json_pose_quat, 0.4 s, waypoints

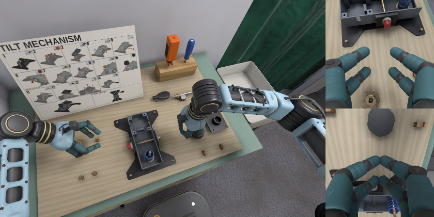R 427 -38 113, 0 0 -100, -100 0 0, 0, tips 19 -6 130, 19 7 130, -19 5 131, -19 -8 131. L 487 283 102, -11 -66 -74, -98 17 -1, 29, tips 19 23 131, 19 -23 131, -19 -23 131, -19 23 131. Base. Camera 253 182 692, 42 -25 -87, -33 -94 11
{"right": {"position": [0.427, -0.038, 0.113], "rotation": [0.002, -0.707, 0.707, -0.001], "gripper": 0.000, "thumb": [0.019, -0.006, 0.130], "index": [0.019, 0.007, 0.130], "middle": [-0.019, 0.005, 0.131], "ring": [-0.019, -0.008, 0.131]}, "left": {"position": [0.487, 0.283, 0.102], "rotation": [0.272, 0.599, -0.716, 0.233], "gripper": 0.029, "thumb": [0.019, 0.023, 0.131], "index": [0.019, -0.023, 0.131], "middle": [-0.019, -0.023, 0.131], "ring": [-0.019, 0.023, 0.131]}, "base": [0.000, 0.000, 0.000]}

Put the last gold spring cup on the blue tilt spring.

{"right": {"position": [0.427, -0.039, 0.113], "thumb": [0.019, -0.005, 0.129], "index": [0.019, 0.003, 0.129], "middle": [-0.019, 0.002, 0.129], "ring": [-0.019, -0.005, 0.129]}, "left": {"position": [0.517, 0.338, 0.084], "rotation": [0.289, 0.593, -0.710, 0.247], "gripper": 0.030, "thumb": [0.019, 0.022, 0.131]}}
